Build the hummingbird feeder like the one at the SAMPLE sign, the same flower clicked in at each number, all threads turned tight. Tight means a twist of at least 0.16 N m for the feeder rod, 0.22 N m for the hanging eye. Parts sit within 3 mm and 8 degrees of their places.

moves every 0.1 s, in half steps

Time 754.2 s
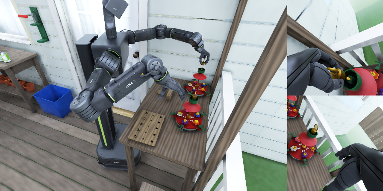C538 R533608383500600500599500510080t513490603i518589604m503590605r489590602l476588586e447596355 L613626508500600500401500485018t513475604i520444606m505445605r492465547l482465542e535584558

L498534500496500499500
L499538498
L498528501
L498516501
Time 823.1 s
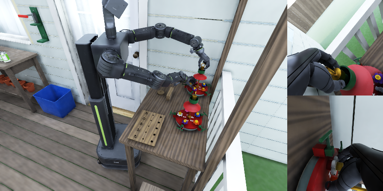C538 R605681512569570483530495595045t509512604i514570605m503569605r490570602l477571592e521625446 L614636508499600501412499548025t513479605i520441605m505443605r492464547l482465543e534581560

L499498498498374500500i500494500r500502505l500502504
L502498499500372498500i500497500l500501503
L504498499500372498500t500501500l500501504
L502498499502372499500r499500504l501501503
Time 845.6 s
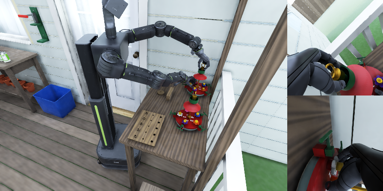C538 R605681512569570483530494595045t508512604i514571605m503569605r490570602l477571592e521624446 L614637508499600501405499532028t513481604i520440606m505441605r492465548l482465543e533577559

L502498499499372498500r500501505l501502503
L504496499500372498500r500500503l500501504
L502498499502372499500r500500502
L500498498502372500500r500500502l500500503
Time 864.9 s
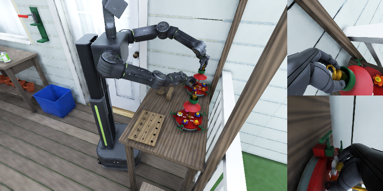C538 R605681512569570483529494595045t508512604i514571605m503569605r490570602l477571592e521624446 L615636508500600500424500434022t513479605i520444606m506443605r492466555l482467550e536576537

L500500500500498500500t500495500i500501500m499500500
Lt500494499i499504499m499503499
L499502498500498500500t501483494i499510496m499509496r500500498l500500498
L500504500t503474489i498515494m500514494
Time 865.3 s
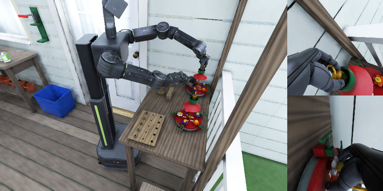C538 R605681512569570483529494595045t508512604i514571605m503569605r490570602l477571592e521624446 L615636508500600500425500434019t513476605i520446606m505445605r492466555l482467549e537576536

L500504500t503473488i498515494m500514493r500500498
L500504500500502500500t503473489i497515495m500514494r500500498l501500498
L500504500500516500500r500500498
L500504500500530500500r500500498l501500498
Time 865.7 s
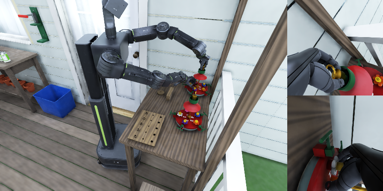C538 R605681512569570483529494595045t508512604i514571605m503569605r490570602l477571592e521624446 L615636508500600500424500435017t513476604i520447605m505446605r492466552l483467547e537576537

L498504500500540500500t503472488r500500498l500500498
L498504500500544502500
L500504500500544502500r500500498l500500498
L500504500500544500500
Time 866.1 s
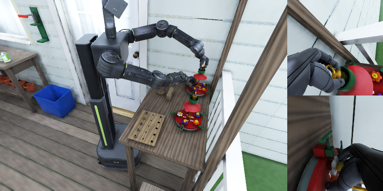C538 R605681512569570483530495595045t508512604i514571605m503569605r490570602l477571592e521624446 L615636508500600500410500457017t514476604i519447605m506446605r492466550l482467545e536575544

L500504500500544500500
L500504500500544500500t501473488r500499499l500499499
L500504500500544500500e493502533
L500504500500544500500
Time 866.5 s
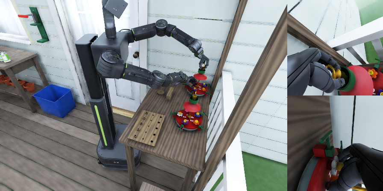C538 R605681512569570483530495595045t508512604i514571605m503569605r490570602l477571592e521624446 L615636508500600500402500483017t515476604i519447605m506446605r492465548l482466543e535575551

L500504500498546500500
L500504500498542501500t500473489r499499499l500499499
L500504500500530500500
L500504500500514500500
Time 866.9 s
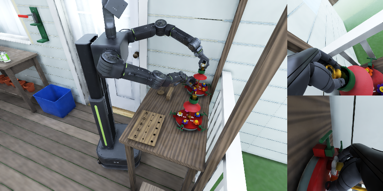C538 R605681512569570483530495595045t508512604i514571605m503569605r490570602l477571592e521624446 L615636508500600500400500507017t515476604i519447605m506446605r491465547l482465543e534576556

hold
hold
L500504500500516500500
L500504500500532500500
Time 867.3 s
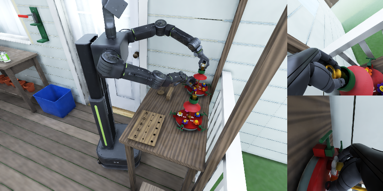C538 R605681512569570483530494595045t508512604i514571605m503569605r490570602l477571592e521624446 L615636508501600500401500511017t515476604i519447605m506446605r491464547l482465543e534577557

L500504500500542500500t499473489r500499500
L500504500500544500500
L500504500500546502500
L500504500500546502500e500524506
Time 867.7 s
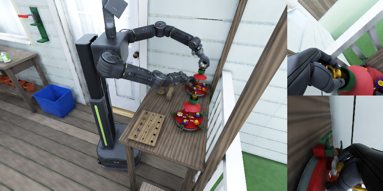C538 R605681512569570483530495595045t508512604i514571605m503569605r490570602l477571592e521624446 L615636508500600500407500537017t514476604i519447605m506446605r491464547l482465542e534580560

L500504500500546500500
L500504500500542500500
L500504500498530500500
Lt498473488m499513495
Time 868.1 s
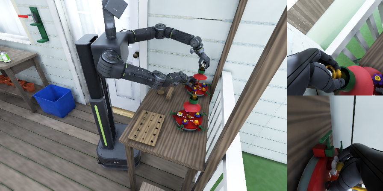C538 R605681512569570483530495595045t508512604i514571605m503569605r490570602l477571592e521625446 L615636508500600500419500559017t514476604i519447605m506446605r491464547l482465542e534584561

hold
hold
hold
L500504500502512500500
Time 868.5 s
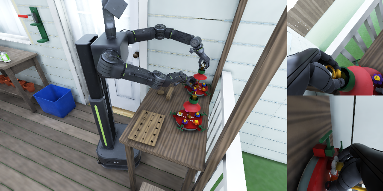C538 R605681512569570483530495595045t508512604i514571605m503569605r490570602l477571592e521625446 L615636508500600499421501561017t514476604i519447605m505446605r491464547l482465542e534585561

L500504500502524500500
L500504500500534500500
L500504500500536500500
L500504500500536500500
